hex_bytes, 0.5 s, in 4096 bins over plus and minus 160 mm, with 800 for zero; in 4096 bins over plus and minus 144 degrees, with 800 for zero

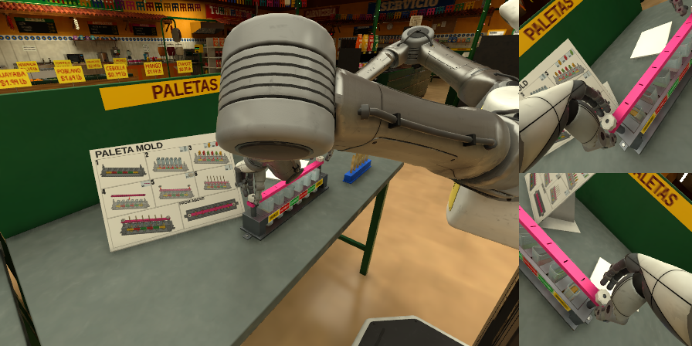R 234 392 938, 0 100 1, -89 -1 45, 42, tips 14 21 134, 26 80 135, 7 80 135, -11 43 71. L -24 393 646, 0 100 0, 45 0 -89, 42, tips 14 -21 134, 26 -79 135, 7 -80 135, -11 -44 71. Base. Camera 1328, -1 44 90, 100 1 0

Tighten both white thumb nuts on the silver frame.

7F47FB80080080080097780080080080080080080080080080080080080F7FB80680080080099A800800800800800800800800800800800800800800800
